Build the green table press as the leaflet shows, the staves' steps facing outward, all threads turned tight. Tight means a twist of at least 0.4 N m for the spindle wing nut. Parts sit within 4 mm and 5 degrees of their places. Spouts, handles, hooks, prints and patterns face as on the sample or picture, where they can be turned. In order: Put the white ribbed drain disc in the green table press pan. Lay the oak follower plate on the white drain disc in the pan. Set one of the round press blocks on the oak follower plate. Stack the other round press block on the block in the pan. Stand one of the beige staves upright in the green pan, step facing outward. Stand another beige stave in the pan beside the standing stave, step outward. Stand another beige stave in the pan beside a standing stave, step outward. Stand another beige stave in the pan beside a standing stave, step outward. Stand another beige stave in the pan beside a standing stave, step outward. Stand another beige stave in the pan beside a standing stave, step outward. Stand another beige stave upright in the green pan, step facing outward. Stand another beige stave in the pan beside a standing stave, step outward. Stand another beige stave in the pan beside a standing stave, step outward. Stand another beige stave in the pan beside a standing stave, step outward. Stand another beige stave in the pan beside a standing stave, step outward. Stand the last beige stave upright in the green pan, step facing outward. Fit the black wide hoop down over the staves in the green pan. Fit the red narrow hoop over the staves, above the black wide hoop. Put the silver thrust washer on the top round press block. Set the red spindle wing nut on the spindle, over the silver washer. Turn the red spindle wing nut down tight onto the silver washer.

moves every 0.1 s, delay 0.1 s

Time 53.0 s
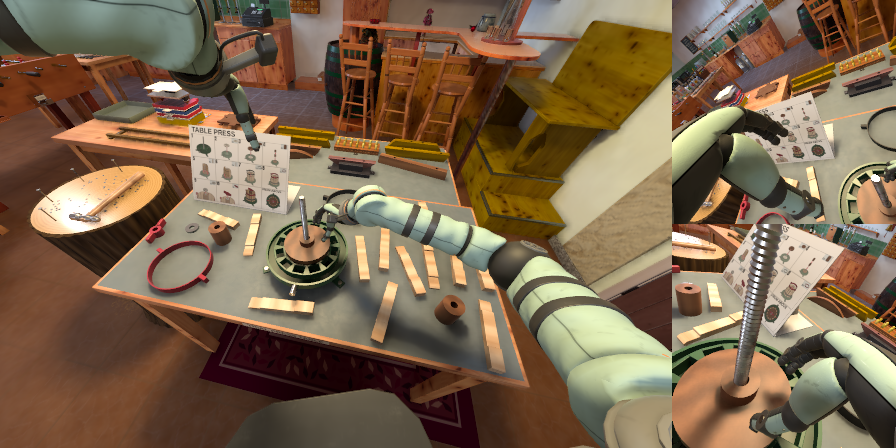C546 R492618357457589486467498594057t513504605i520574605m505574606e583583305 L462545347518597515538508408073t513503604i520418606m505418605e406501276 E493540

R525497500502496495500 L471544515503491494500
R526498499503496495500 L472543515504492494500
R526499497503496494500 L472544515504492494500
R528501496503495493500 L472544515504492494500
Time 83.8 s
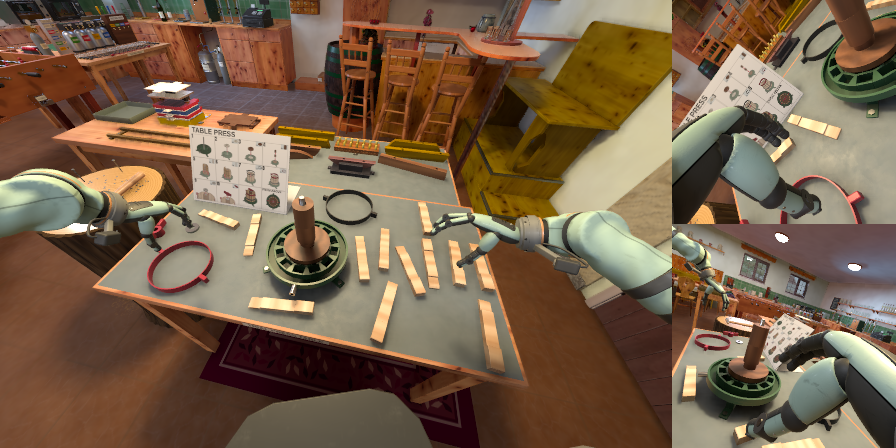C546 R560588318437577493441459570067t513499605i520579606m505579605e634571246 L408598334500600500461500408066t513500604i520422606m505421605e372532251 E493540

R536503460505503495500
R532504464504503495500e492498442
R526504470504502495500
R518503479502501496500
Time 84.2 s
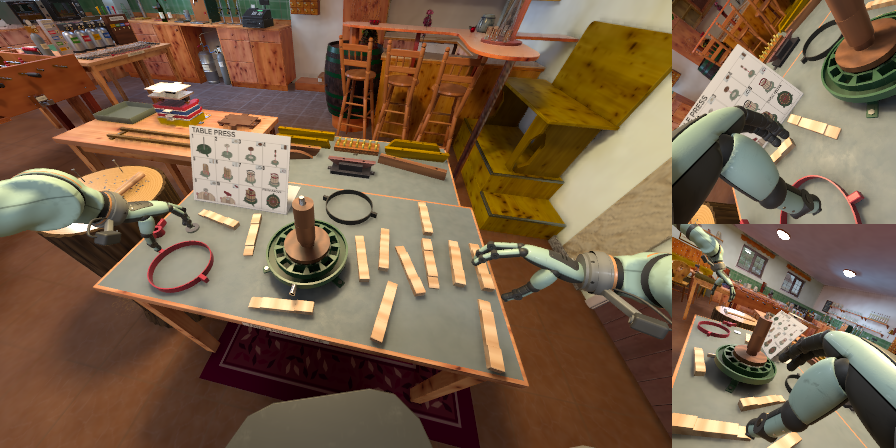C546 R575589301442582502441457569067t513499605i520579606m505579605e632572220 L408598334500600500461500408066t513500604i520422606m505421605e372532251 E493540

R512503487501501498500
R507503494
hold
hold
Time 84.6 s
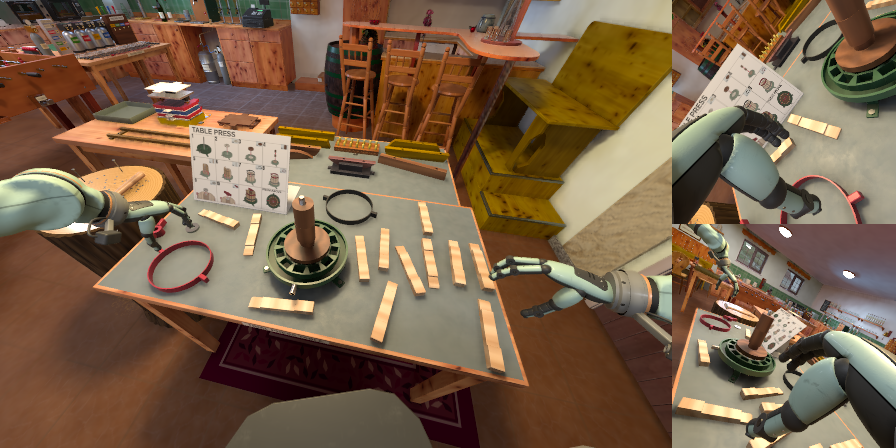C546 R579590296445583505441457568067t513499605i520579606m505579605e629573210 L408598334500600500461500408066t513500604i520422606m505421605e372532251 E493540

hold
B500500502
B501499509
B501499519
B502498529
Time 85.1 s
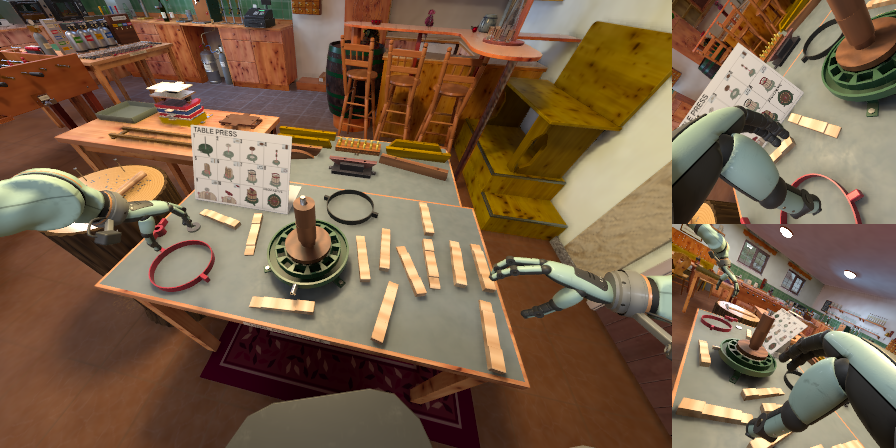C546 R579590296445583505441457568067t513499605i520579606m505579605e629573211 L408598334500600500461500408066t513500604i520422606m505421605e372532252 E493540

B503497539
B503496547
R502501502 B504496555
B505496562
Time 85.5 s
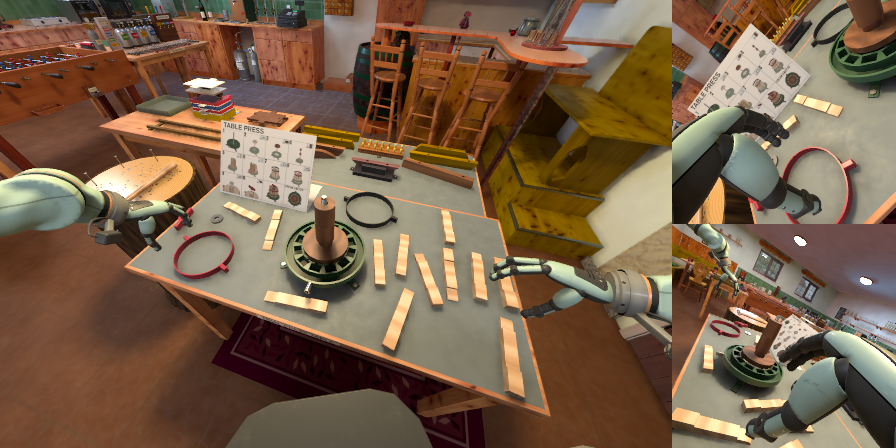C546 R579590296445583505441457568067t513499605i520579606m505579605e629573210 L408598334500600500461500408066t513500604i520422606m505421605e372532251 E493540

B505496567
B505495572
B505495575
B505495577
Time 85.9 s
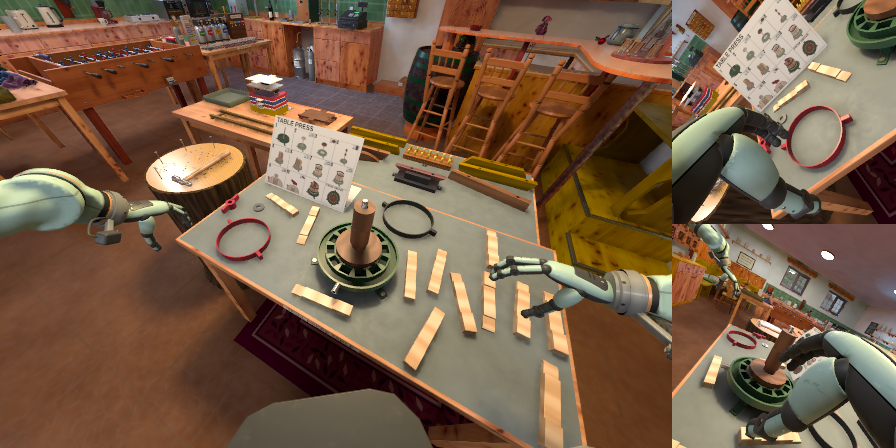C546 R579590296445583504441457568067t513499605i520579606m505579605e629573210 L408598334500600500461500408066t513500604i520422606m505421605e372532251 E493540

B506494578
B506494578
B505495576
B505495573
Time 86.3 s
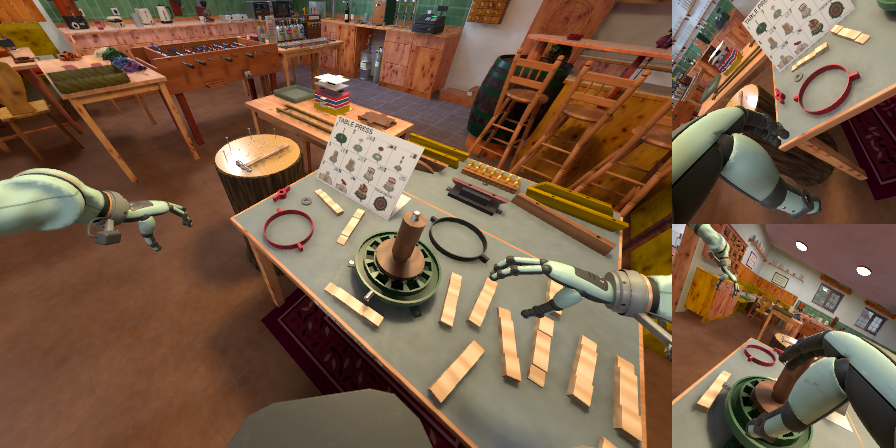C546 R579590296445583504441457568067t513499605i520579606m505579605e629573211 L408598334500600500461500408066t513500604i520422606m505421605e372532251 E493540

B505495568
B505496562
B504496556
B503496549
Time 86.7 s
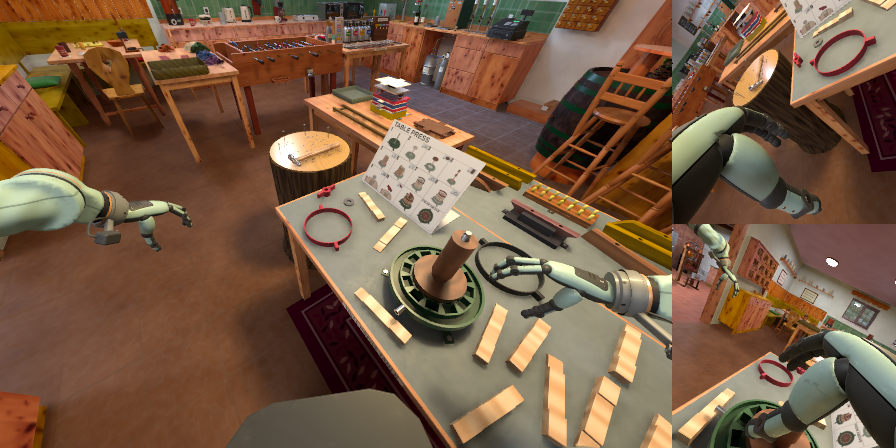C546 R579590296445583504441457568067t513499605i520579606m505579605e629573210 L408598334500600500461500408066t513500604i520422606m505421605e372532251 E493540

B503497540
B502498530
B501499521
B501499511
